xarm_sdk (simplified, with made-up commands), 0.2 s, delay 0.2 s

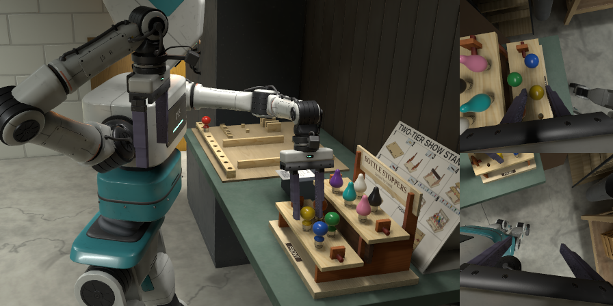R 179 -320 372, 0 0 -100, 0 -100 0, 128. L 512 -88 131, 10 -24 -97, -92 -39 0, 50. Base. Camera 504 -1326 786, -15 92 -37, 99 17 2
right.set_servo_cartesian([179.4, -319.7, 371.6, -180.0, 0.0, -0.1])
right.set_gripper_position(850)
left.set_servo_cartesian([511.5, -87.6, 131.2, 179.8, -15.2, -66.7])
left.set_gripper_position(331)
base.move(0.0, 0.0, 0.0)

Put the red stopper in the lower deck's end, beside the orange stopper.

left.set_servo_cartesian([500.1, -58.6, 168.5, 179.7, -14.3, -66.7])
